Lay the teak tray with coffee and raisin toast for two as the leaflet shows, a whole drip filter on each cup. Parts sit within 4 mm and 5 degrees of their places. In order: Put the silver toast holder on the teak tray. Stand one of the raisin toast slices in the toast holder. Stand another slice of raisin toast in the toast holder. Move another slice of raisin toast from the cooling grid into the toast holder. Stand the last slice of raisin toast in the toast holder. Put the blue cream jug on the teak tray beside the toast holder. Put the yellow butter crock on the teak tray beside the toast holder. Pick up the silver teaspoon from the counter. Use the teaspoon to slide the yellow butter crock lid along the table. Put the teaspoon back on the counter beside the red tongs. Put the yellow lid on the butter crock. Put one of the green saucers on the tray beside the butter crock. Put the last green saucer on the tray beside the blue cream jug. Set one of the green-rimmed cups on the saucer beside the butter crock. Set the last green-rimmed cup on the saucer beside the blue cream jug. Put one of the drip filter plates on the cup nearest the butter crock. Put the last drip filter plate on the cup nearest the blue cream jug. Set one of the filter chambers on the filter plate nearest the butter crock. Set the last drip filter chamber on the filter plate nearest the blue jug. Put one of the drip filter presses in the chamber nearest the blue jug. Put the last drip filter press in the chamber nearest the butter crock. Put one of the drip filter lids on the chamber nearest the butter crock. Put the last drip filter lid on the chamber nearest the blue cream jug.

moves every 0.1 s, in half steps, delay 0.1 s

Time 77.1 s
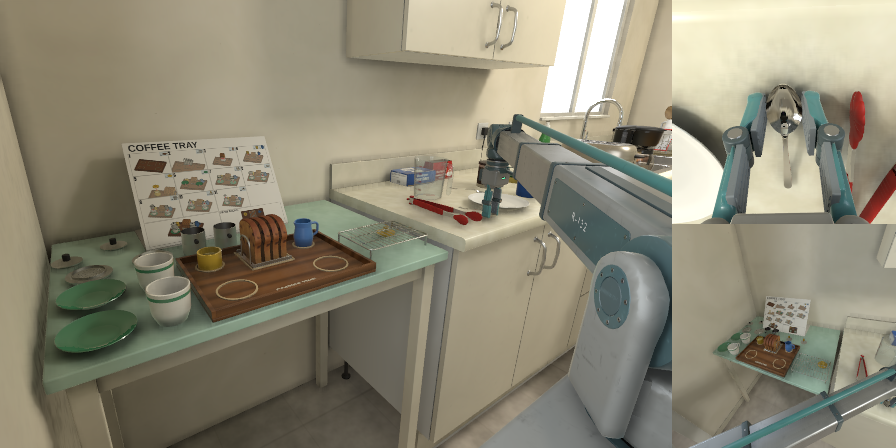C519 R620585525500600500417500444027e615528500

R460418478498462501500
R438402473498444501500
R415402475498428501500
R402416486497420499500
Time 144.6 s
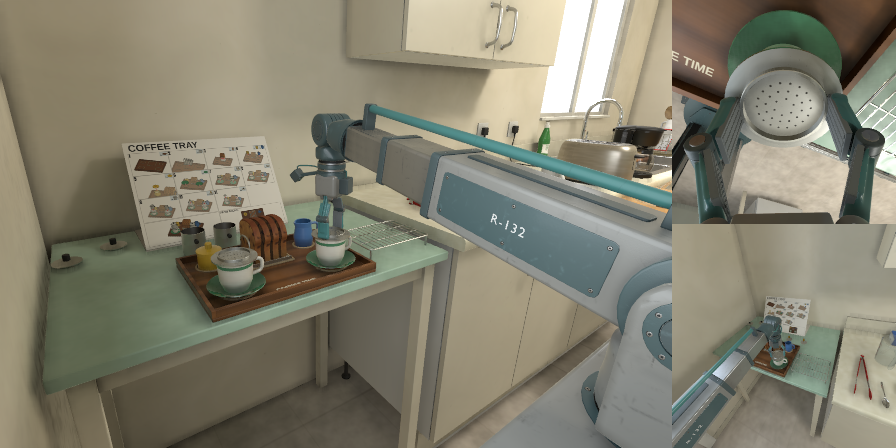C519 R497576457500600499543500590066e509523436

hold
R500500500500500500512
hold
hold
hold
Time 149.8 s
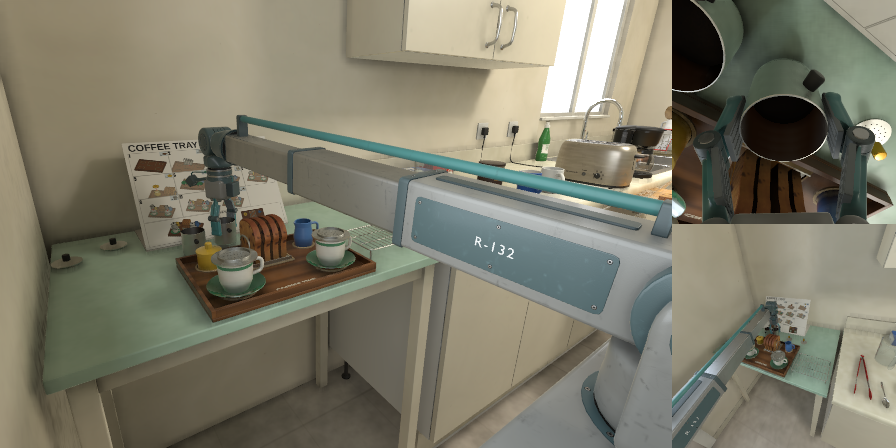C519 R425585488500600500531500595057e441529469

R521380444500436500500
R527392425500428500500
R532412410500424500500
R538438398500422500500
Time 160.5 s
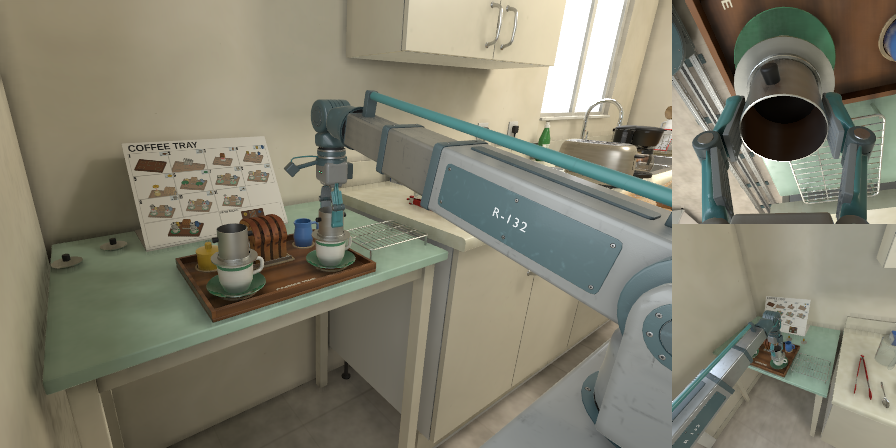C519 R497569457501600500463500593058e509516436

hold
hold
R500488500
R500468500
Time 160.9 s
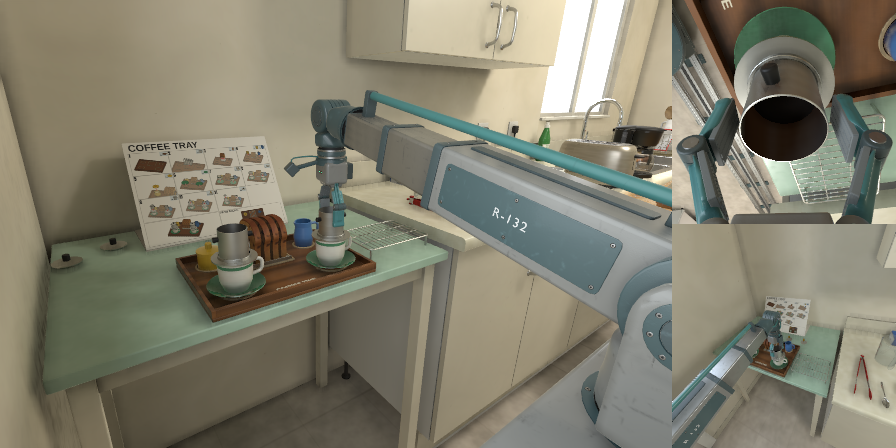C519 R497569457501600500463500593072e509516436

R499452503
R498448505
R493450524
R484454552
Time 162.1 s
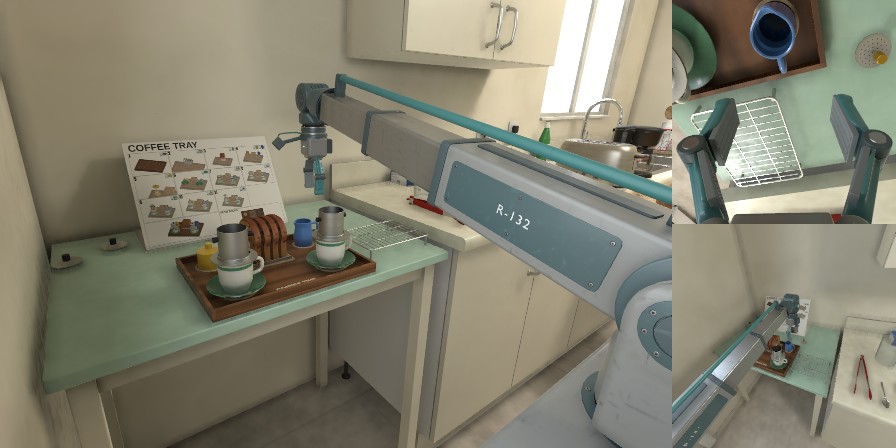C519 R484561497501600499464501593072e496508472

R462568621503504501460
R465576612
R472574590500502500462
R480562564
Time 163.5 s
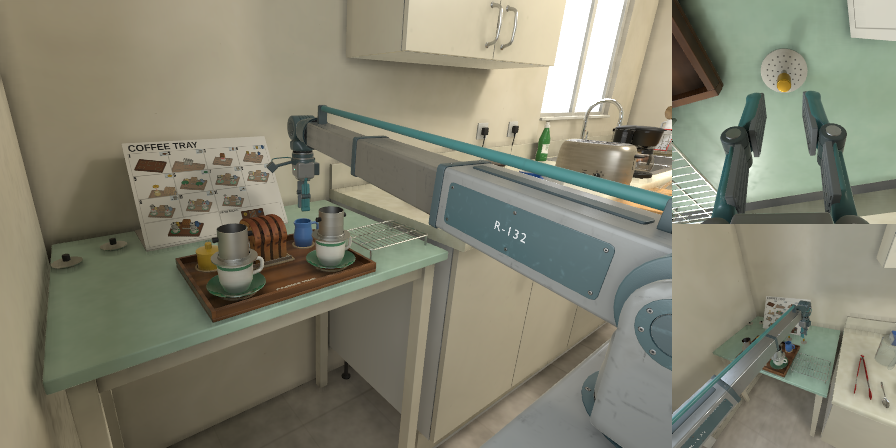C519 R476581524500600500467500594029e487526502

R500552500
R500544500
R500532500
R500516500
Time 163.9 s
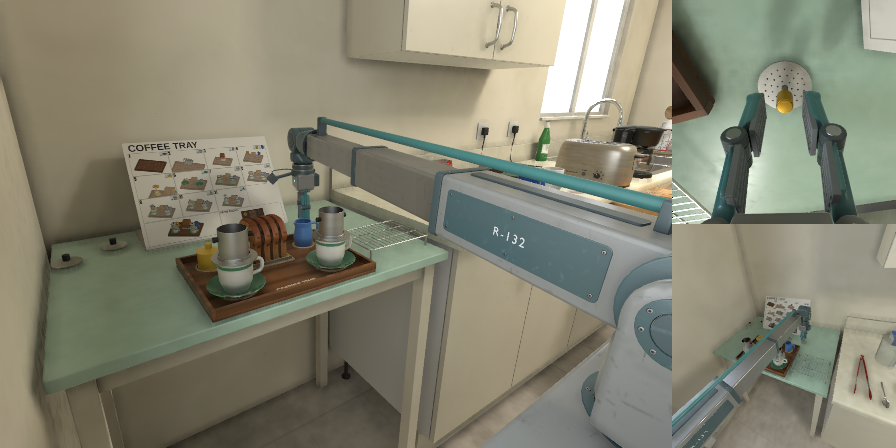C519 R476590524500600500467500594029e487533502

R500508500
hold
R500500500500500500477
R500500500
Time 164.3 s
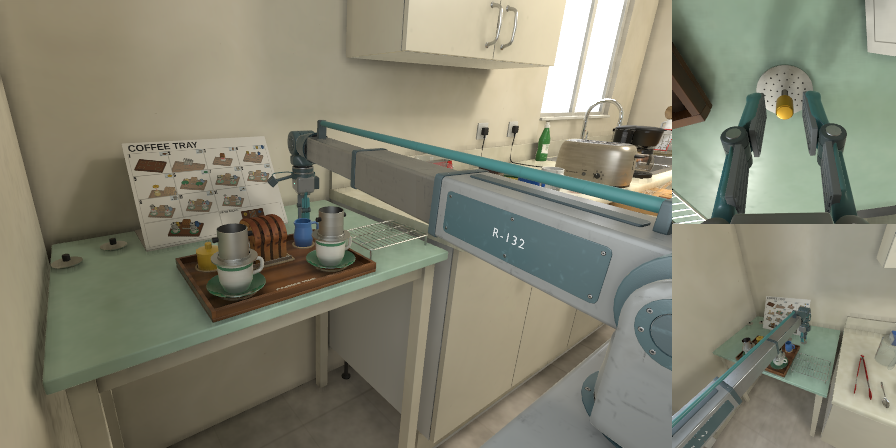C519 R476591524500600500467500594029e487535502

hold
hold
hold
hold
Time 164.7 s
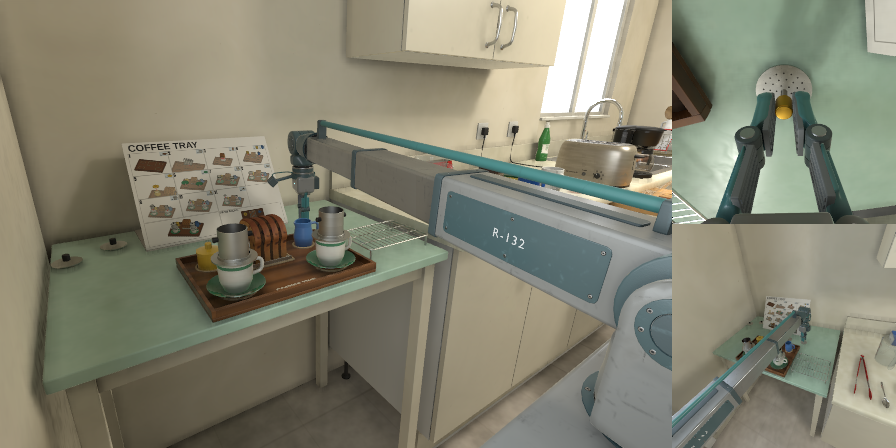C519 R476591524500600500467500594013e487535502

hold
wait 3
R499482498
R501458496
R506424481
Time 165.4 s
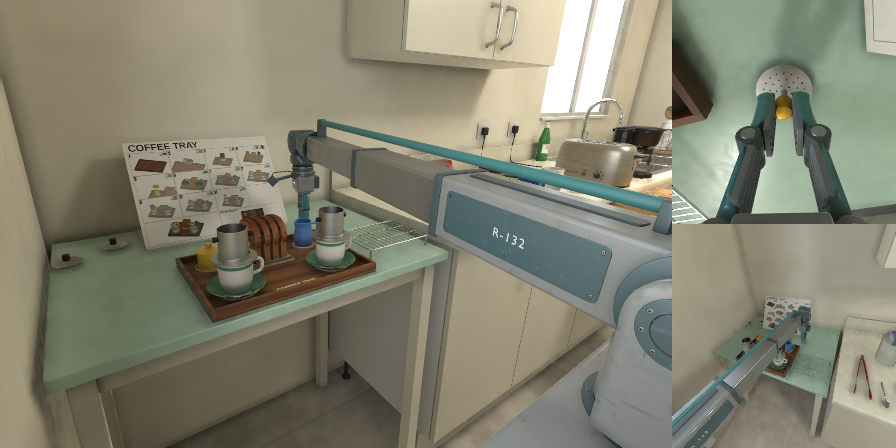C519 R476590524500600500467500594013e487534502

R513398464
R519382438
R526380417
R531390396
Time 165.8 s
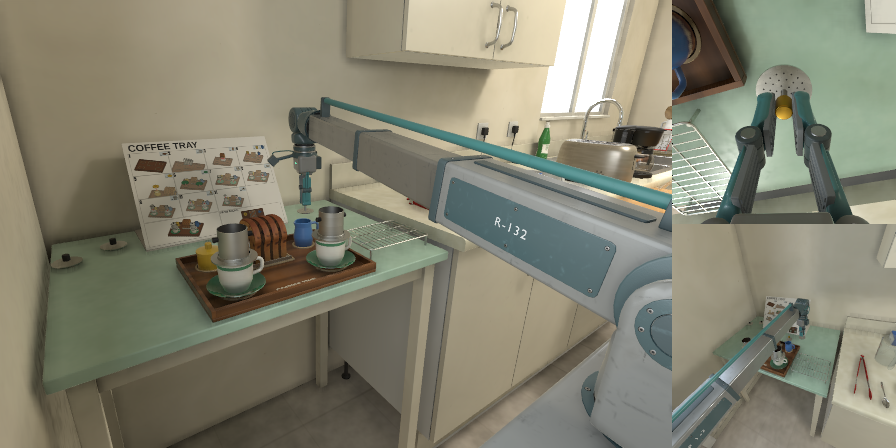C519 R477575519500600500467500594013e488521496

R537402381
R539418370
R543432362
R545450357
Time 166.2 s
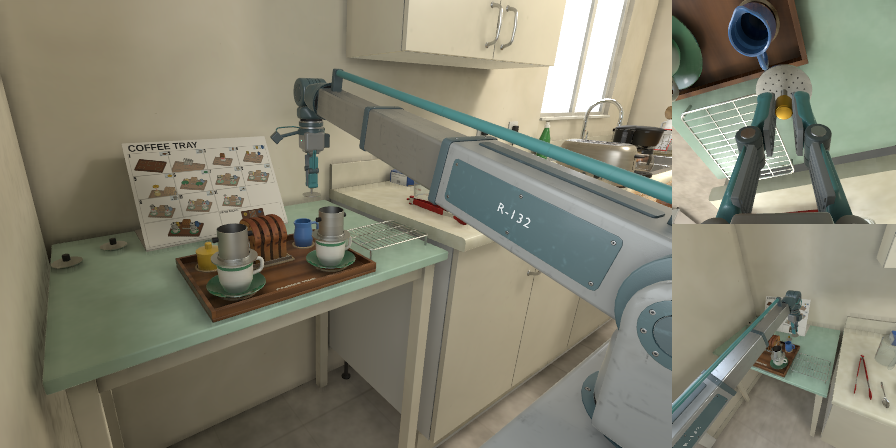C519 R484555496500600500467500594013e495505477

R548462354
R547480354
R544494360
R534506386
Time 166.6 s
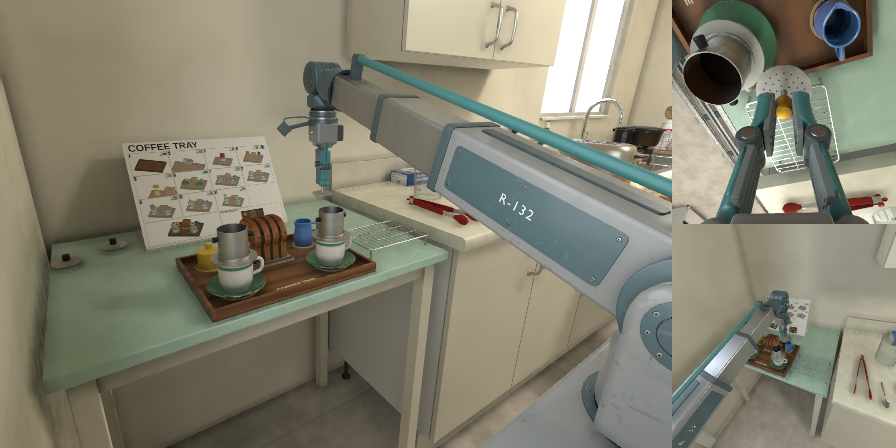C519 R492549471500600500467500594013e503499453

R527514419
R514512455
hold
hold
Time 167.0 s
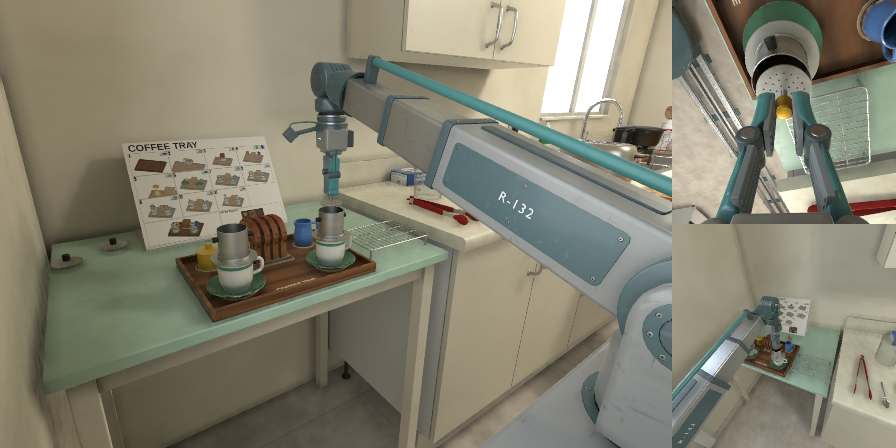C519 R496551457500600500467500594013e508501437

hold
hold
R500516500
R500530500
R500544500
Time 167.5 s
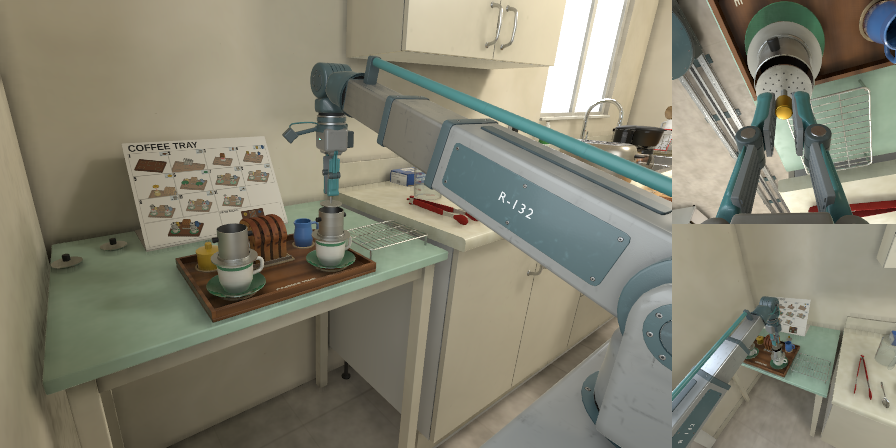C519 R496552457500600500467500594013e508502436

R500546500
R500548500
R500548500
R500540500
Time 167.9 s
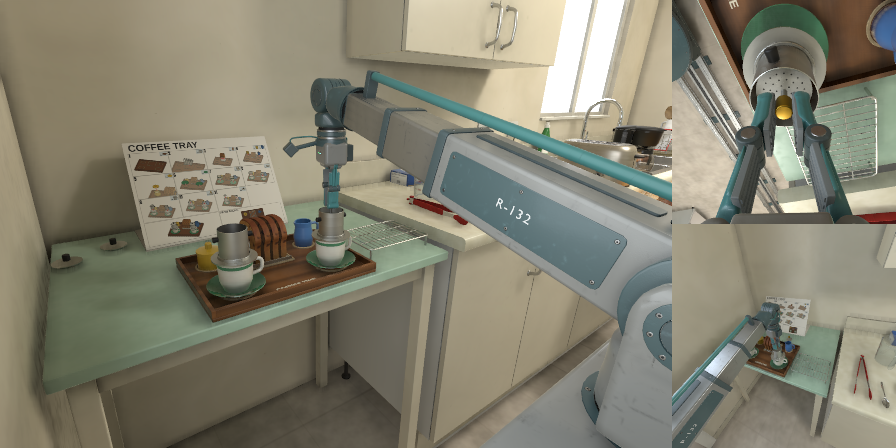C519 R496560457500600500467500594013e508509436

R500530500
hold
R500506500
hold
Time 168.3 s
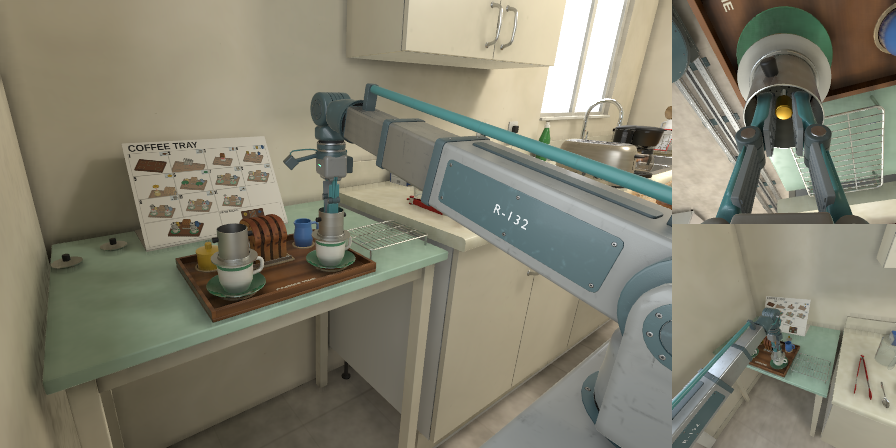C519 R496565457500600500467500594013e509514436

hold
R500500500500502500510
R500500500500502500505
hold
hold
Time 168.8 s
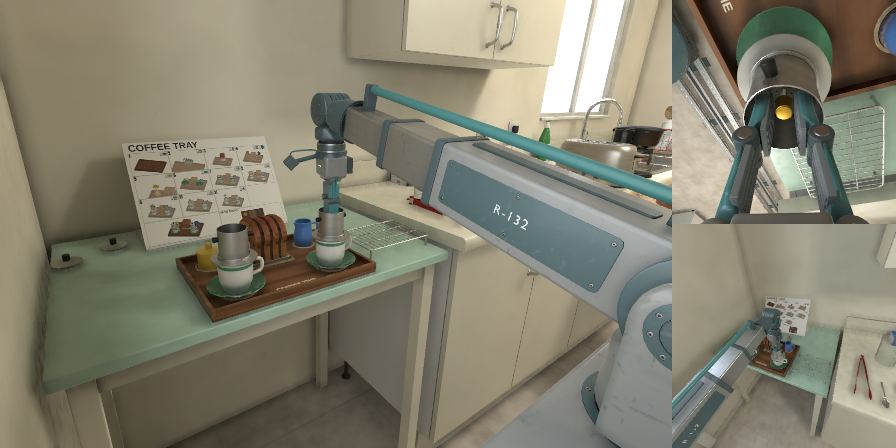C519 R496566457500600500467500594016e509514436

R500490500
R500470500
R495456504
R488458513
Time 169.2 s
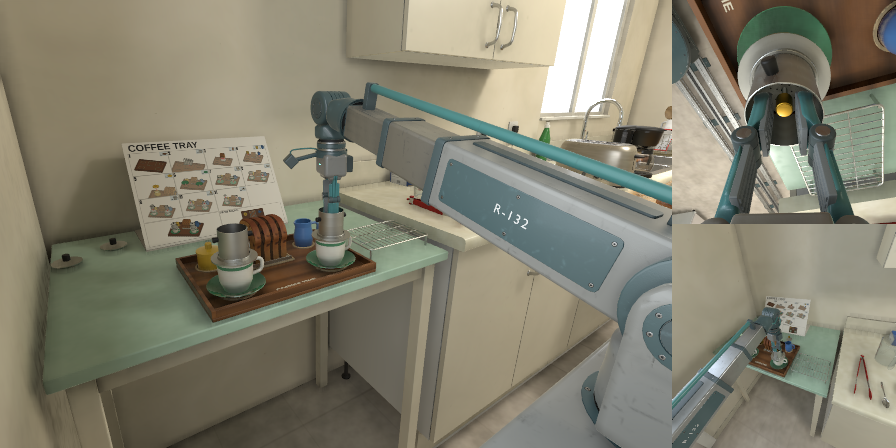C519 R496564457500600500468500595018e509512436

R468470535
R441482563
R417496589
R403510604
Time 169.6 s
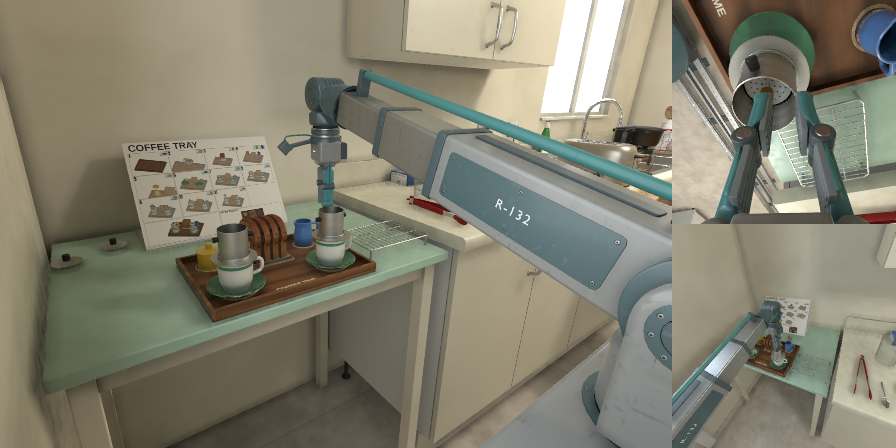C519 R492558462500600500468500595018e504507441

R399524610
R397534610
R398542608501500502512
R399550605
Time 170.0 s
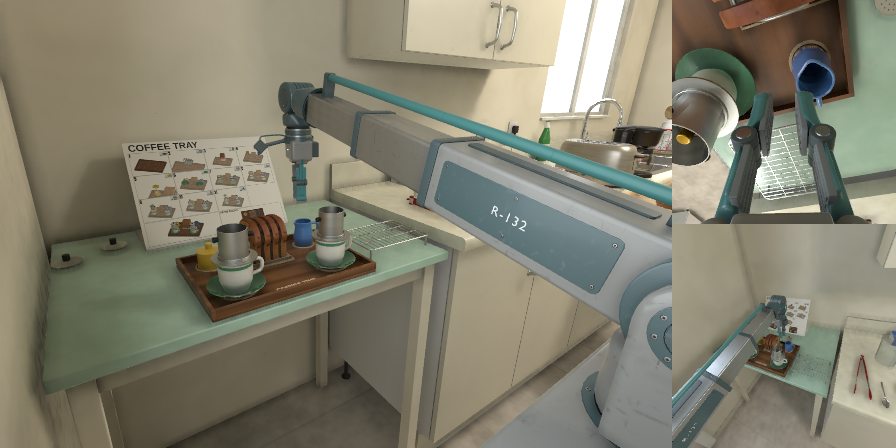C519 R474561480501600499468501595018e487509460

R406562601
R414572594
R429574576
R449564554
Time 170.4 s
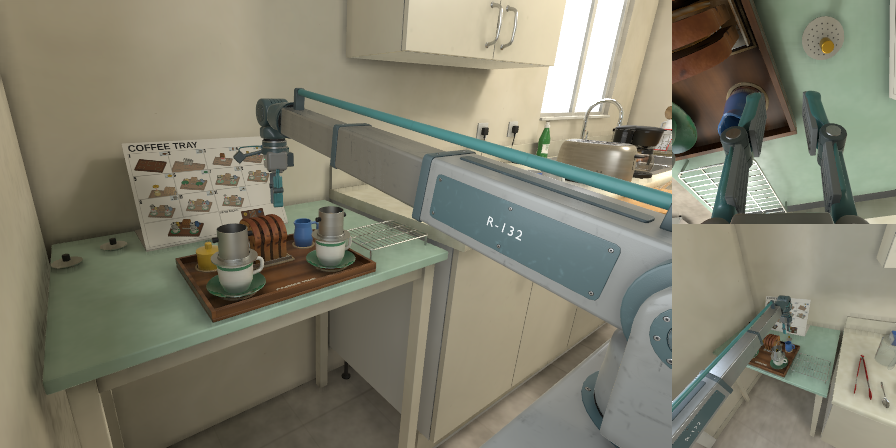C519 R458571498500600499468501595030e471517478

R469544532
R486524515
hold
hold
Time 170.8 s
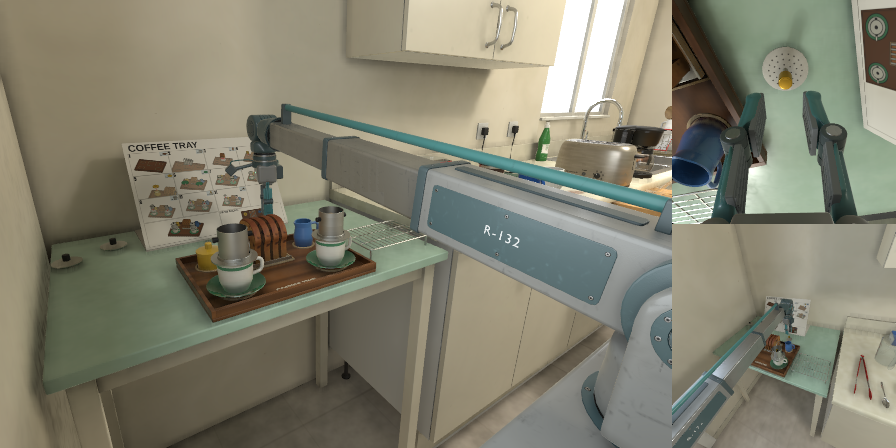C519 R451580506500600500468500595030e465525485

hold
R499516498
R499532498
R499548498
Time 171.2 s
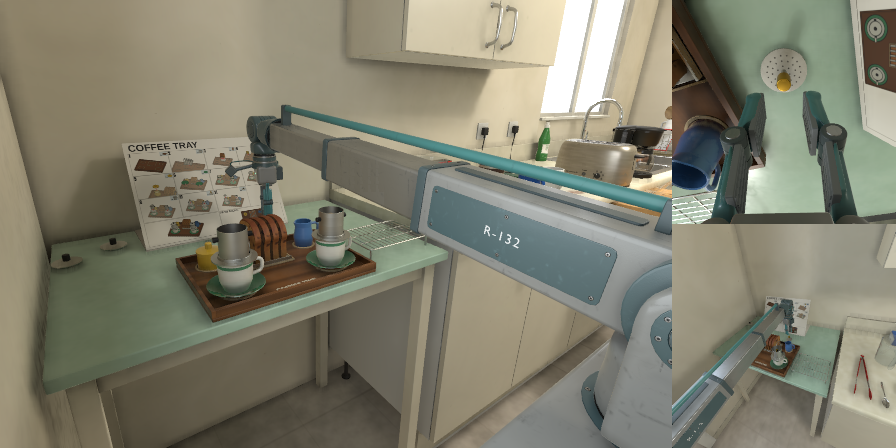C519 R451581506500600500468500595030e465526485

R500550500
R500544500
R500532500
R500518500
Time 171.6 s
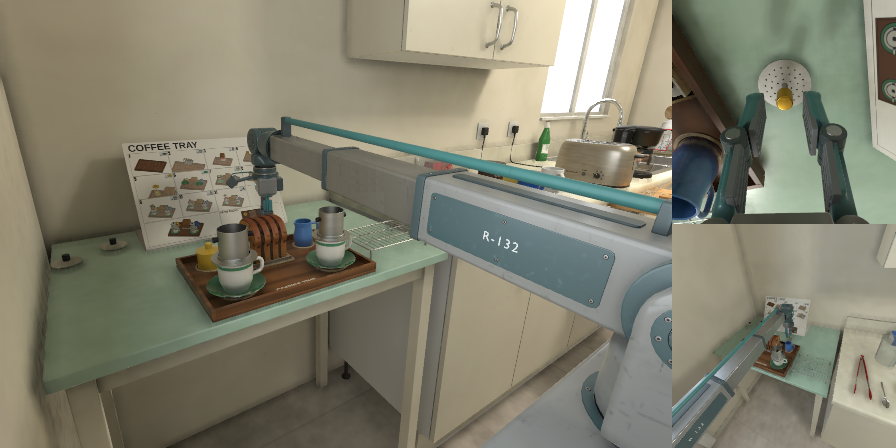C519 R451589506500600500468500595030e465533485

hold
hold
R500500500500498500476
hold
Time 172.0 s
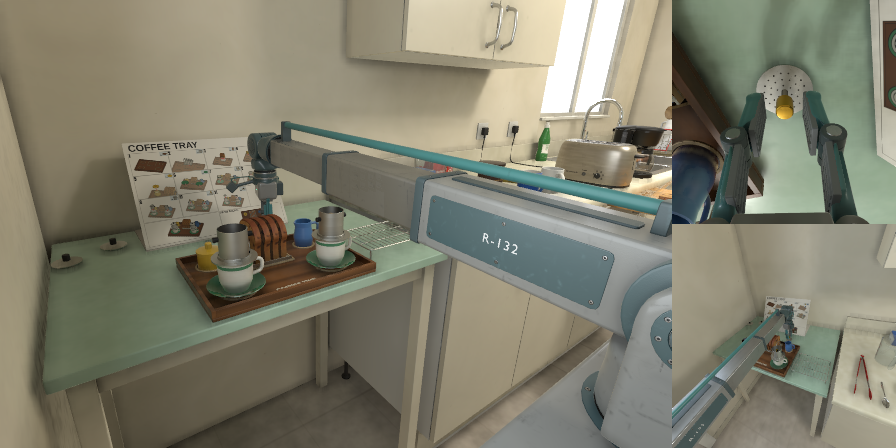C519 R451591506500600500468500595030e465535485

hold
hold
hold
hold
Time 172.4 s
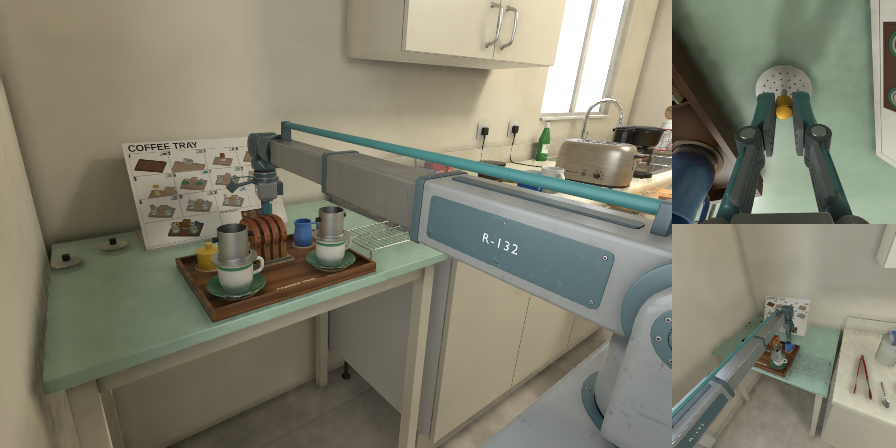C519 R451591506500600500467500594013e465535485

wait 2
R499480498
R498458494
R498424482
R497396467
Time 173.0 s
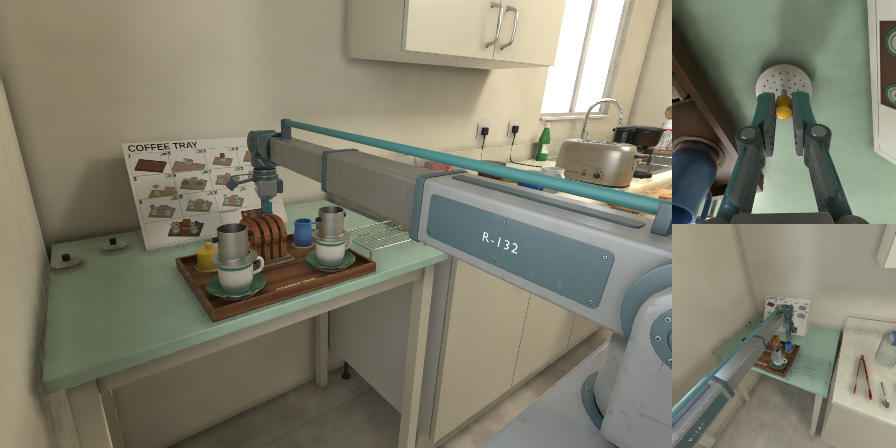C519 R451588505500600500467500594013e465533485

R499378448
R498372429
R499382405
R496396385
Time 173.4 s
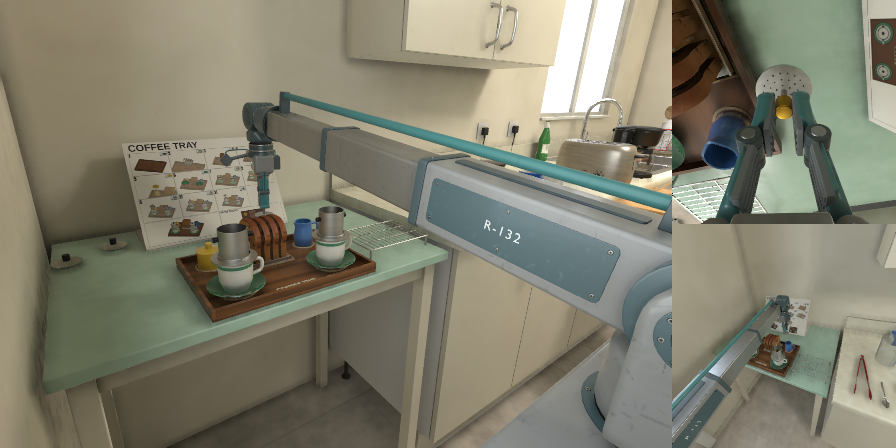C519 R450572499500600500467500594013e465515477

R496418366
R496438355
R496458349
R495474345
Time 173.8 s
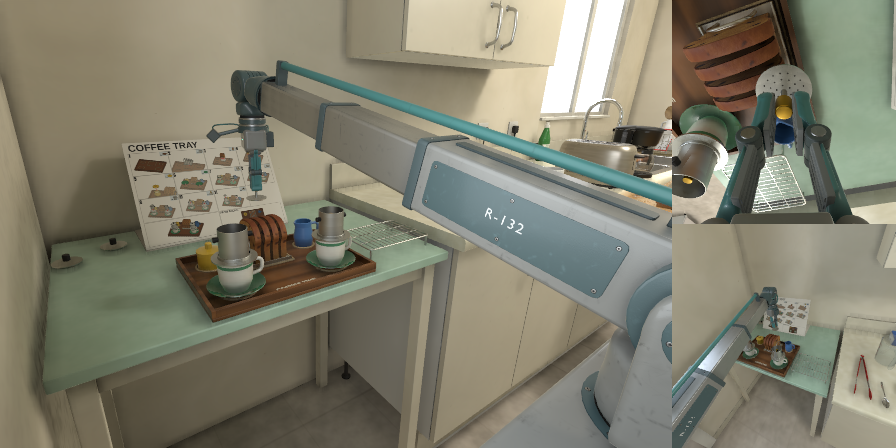C519 R449554479500600500467500594013e465502457

R494486343
R494496343
R495504345
R496510355
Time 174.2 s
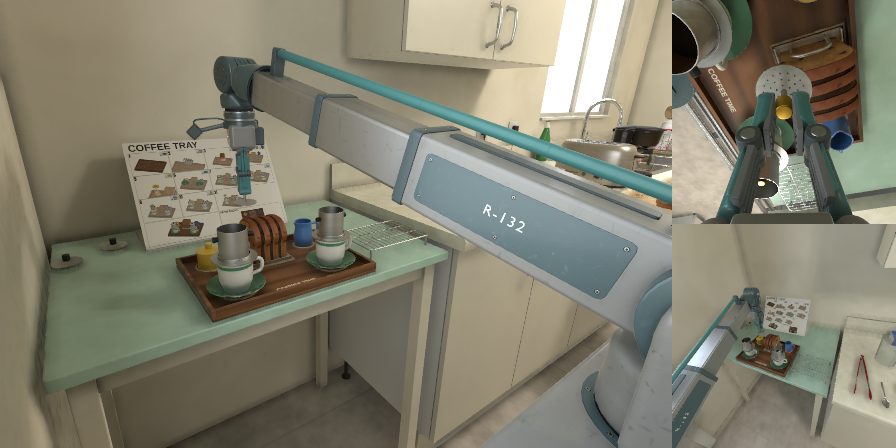C519 R448550448500600500467500594013e465499431

R496510381
R497508414
R498504452
hold
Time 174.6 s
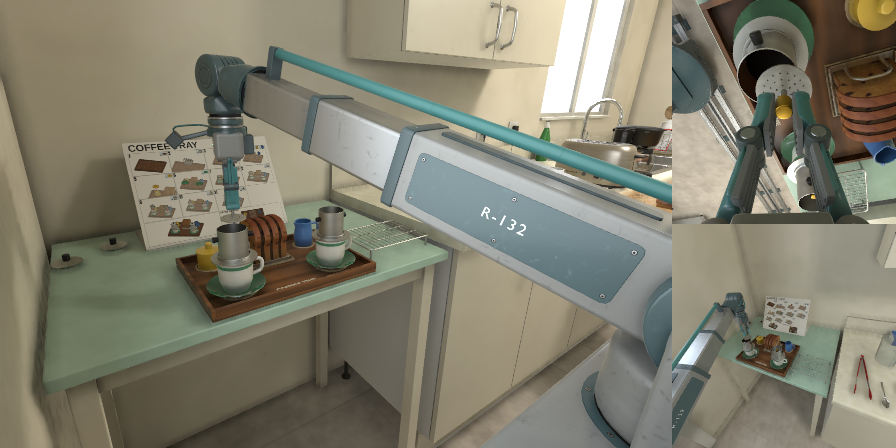C519 R447551426500600500467500594013e466501411

hold
hold
R500514500
R500530500
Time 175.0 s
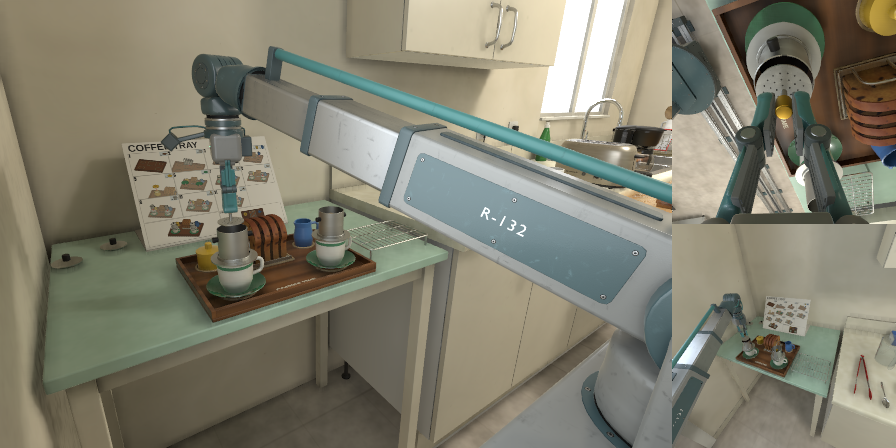C519 R447551424500600500467500594013e466501409

R500542500
R500546500
R502548499
R502546499
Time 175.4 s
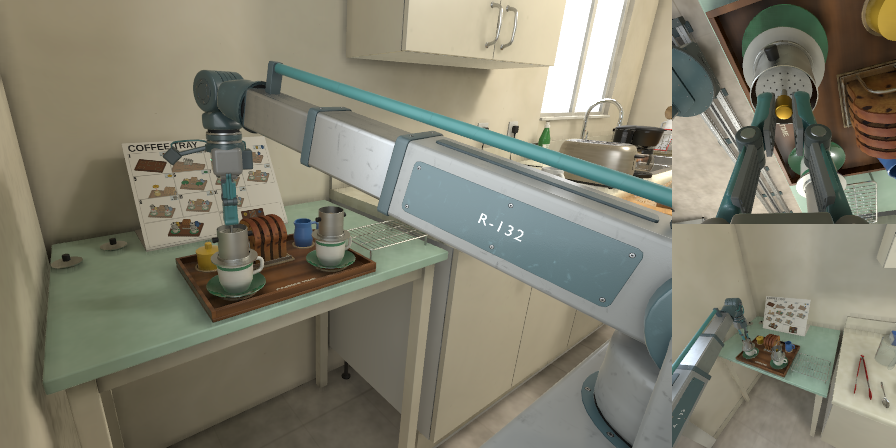C519 R447557424500600500467500594013e466506409

R500540500
R500530500
R500516500
hold
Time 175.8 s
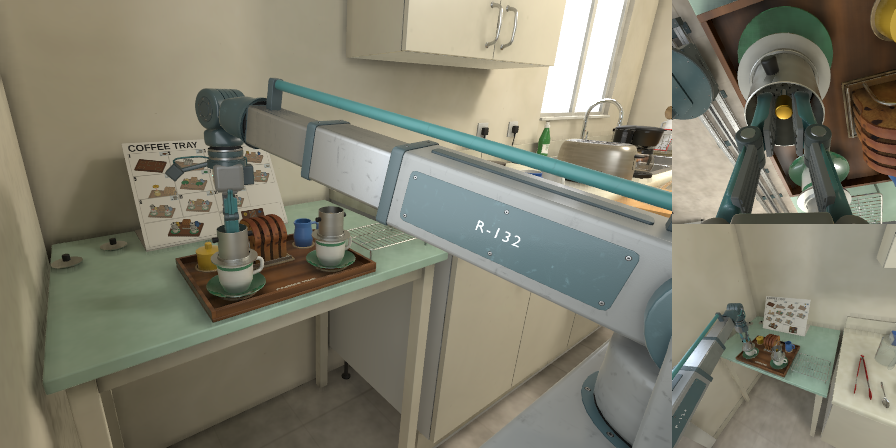C519 R447565424500600500467500594013e466513408

hold
hold
R500500500500502500510
R500500500500502500505
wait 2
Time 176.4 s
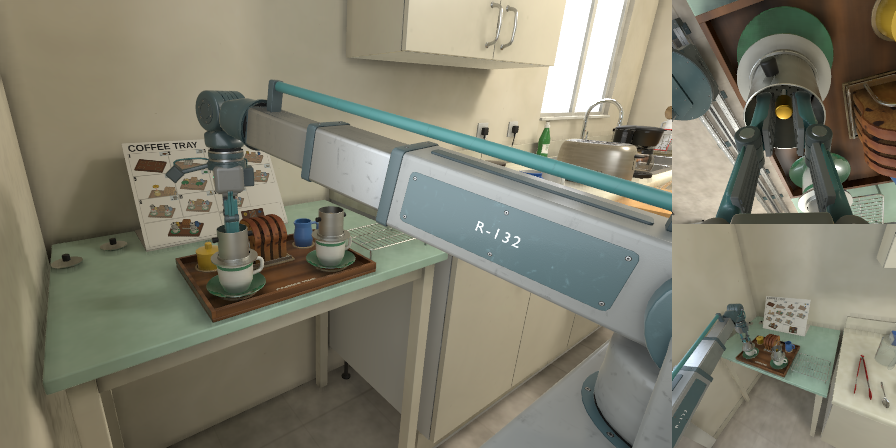C519 R447566424500600500467500595017e467513408

R500490500
R500470500
R495458504
R483460506
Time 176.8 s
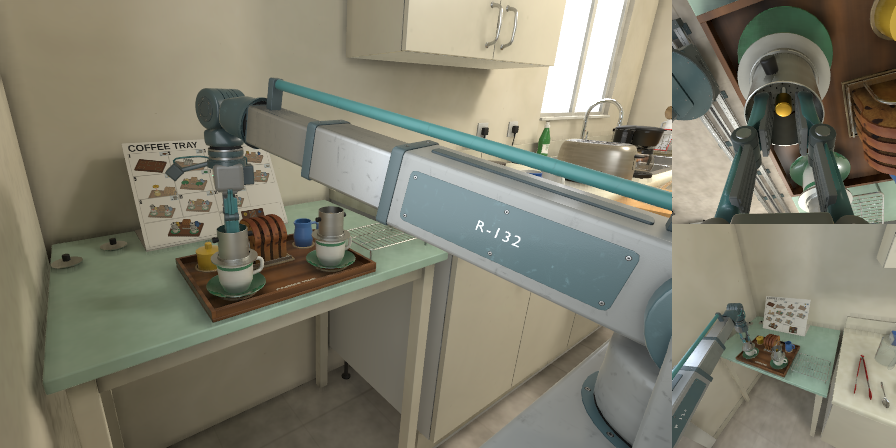C519 R447564424500600500468500595018e467512408

R457474515
R419488528
R387500540
R366510547
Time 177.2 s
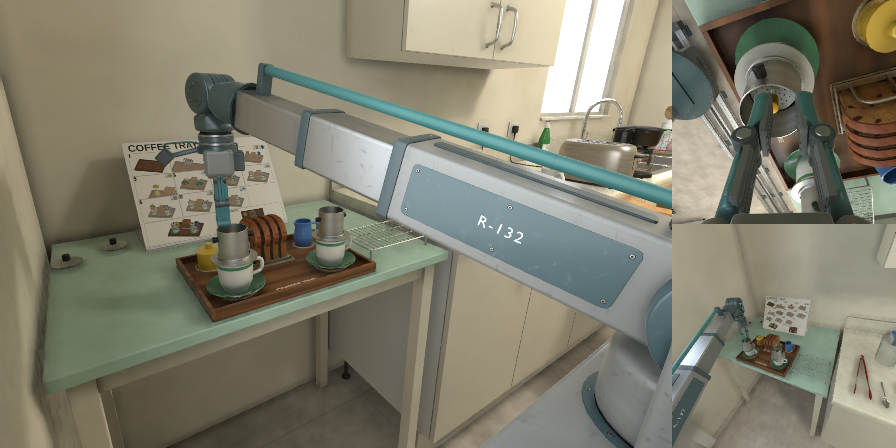C519 R441558426500600500468500595018e460507411

R358518548498500507500
R353524547496500514500
R355528546493500522500
R355532546490500527500
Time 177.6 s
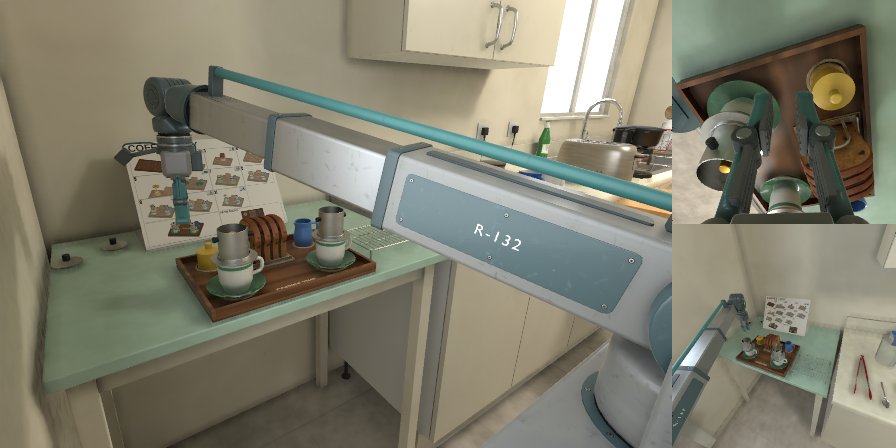C519 R417561434497600499468500595018e438509420

R355532546488500534514
R356532548488500538500
R356534548489500540500
R356536548487500541500
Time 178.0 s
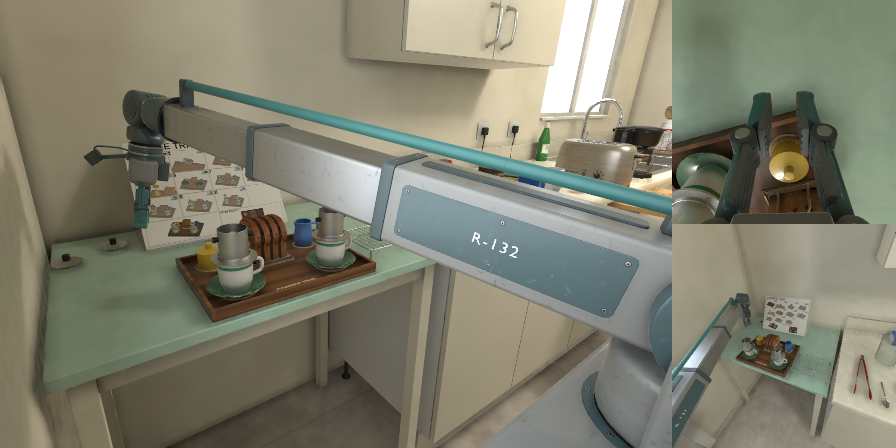C519 R395566442482598493467501595019e423514432

R355538546487500541500
R358540548487500541500
R360542547487500536500
R365544545490500533500
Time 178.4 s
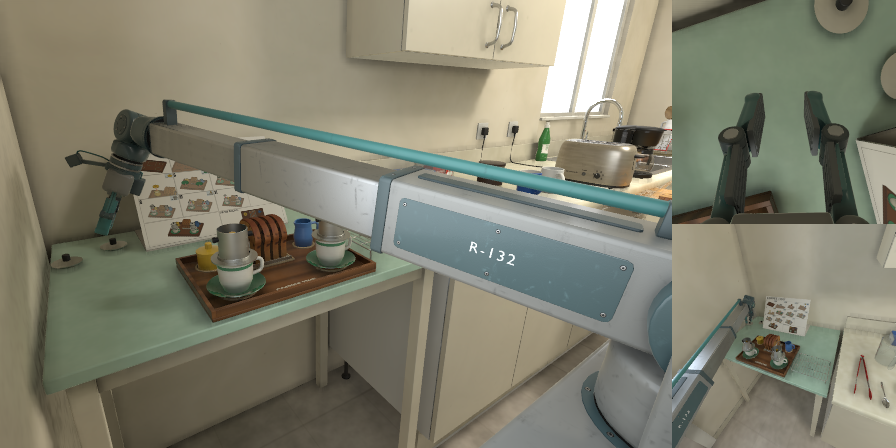C519 R366573451458589485467500594032e410524444

R385540540492500526500
R413534530494502519500
R445520519496502512500
R474512509
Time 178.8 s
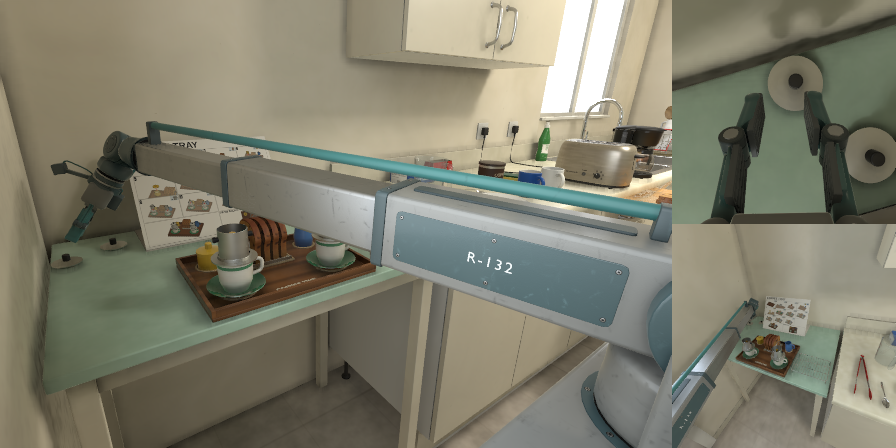C519 R345580458444581480467500594032e397535454

R491504503
hold
hold
R495516498
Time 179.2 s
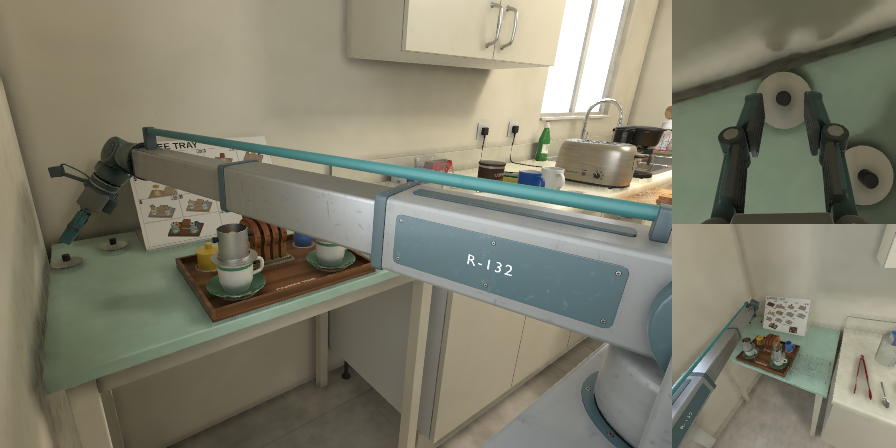C519 R342582459442579480467500595032e395537456

R490532495
R485548493
R483550493
R485544495
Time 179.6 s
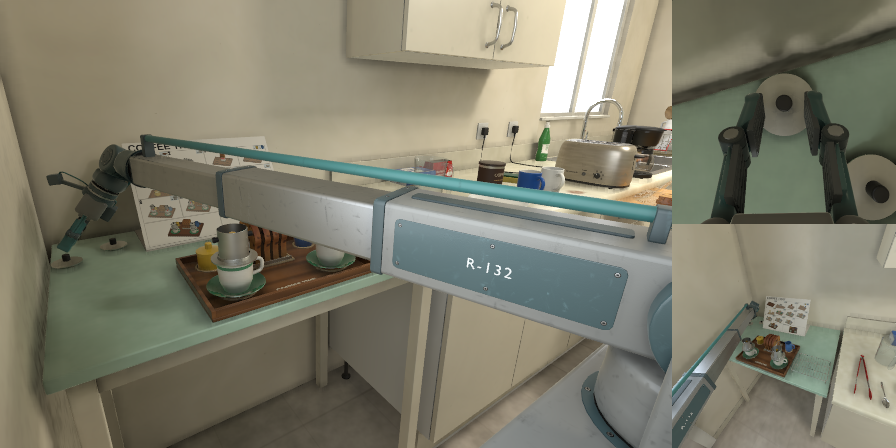C519 R340587458442579480467500595032e393541455

R490532495
R495518498
hold
hold
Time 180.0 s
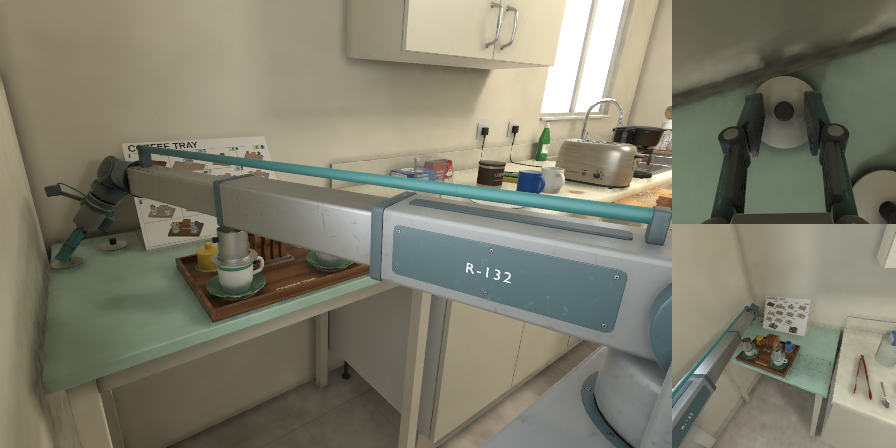C519 R338592458442579480467500595032e392547454

R500500500500500500475
hold
hold
hold
hold
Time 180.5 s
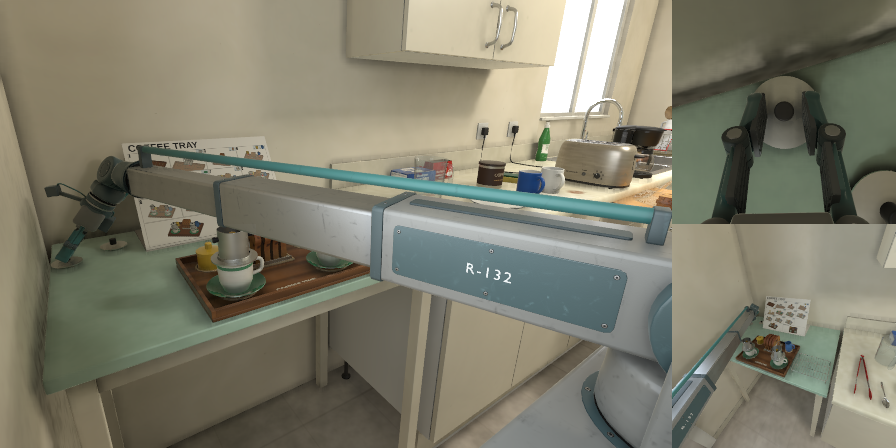C519 R338592458442579480467500595023e392547454

hold
hold
hold
R500484500
R506468498
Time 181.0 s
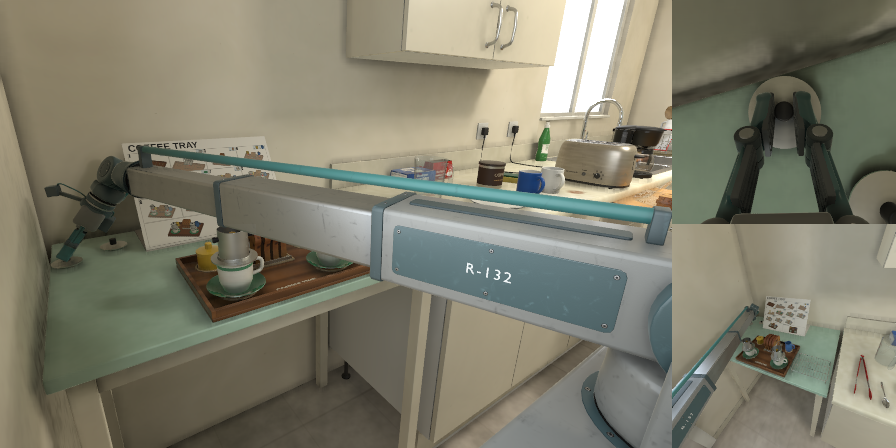C519 R338592458442579480467500595014e392547454

R526452491
R555442483
R588434473
R613430467
